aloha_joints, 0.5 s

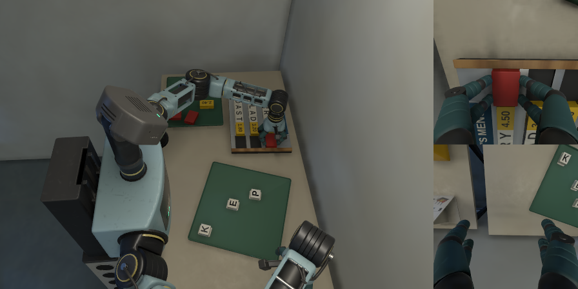R joints 121 60 -96 106 111 -106 -42, 427 -262 302, 0 0 -100, 0 100 0, 112, tips 19 -66 131, 19 66 131, -19 66 131, -19 -66 131. L joints 63 57 -69 81 77 -86 18, 523 366 36, 0 -1 -100, -100 6 0, 38, tips 19 27 130, 19 -27 131, -19 -28 131, -19 27 131. Torso joints 682. Base. Camera 225 -491 1162, 5 60 -80, 100 -8 0
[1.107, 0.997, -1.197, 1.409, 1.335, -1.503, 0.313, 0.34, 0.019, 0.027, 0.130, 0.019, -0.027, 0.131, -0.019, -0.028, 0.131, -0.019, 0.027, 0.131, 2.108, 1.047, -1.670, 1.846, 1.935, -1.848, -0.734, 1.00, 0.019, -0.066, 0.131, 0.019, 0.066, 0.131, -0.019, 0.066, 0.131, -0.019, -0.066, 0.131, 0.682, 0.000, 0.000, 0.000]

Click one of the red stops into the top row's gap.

[1.091, 0.984, -1.202, 1.385, 1.327, -1.479, 0.303, 0.21, 0.019, 0.016, 0.128, 0.019, -0.008, 0.126, -0.019, -0.009, 0.125, -0.019, 0.009, 0.126, 2.106, 1.040, -1.671, 1.838, 1.933, -1.847, -0.736, 1.00, 0.019, -0.066, 0.131, 0.019, 0.066, 0.131, -0.019, 0.066, 0.131, -0.019, -0.066, 0.131, 0.682, 0.000, 0.000, 0.000]
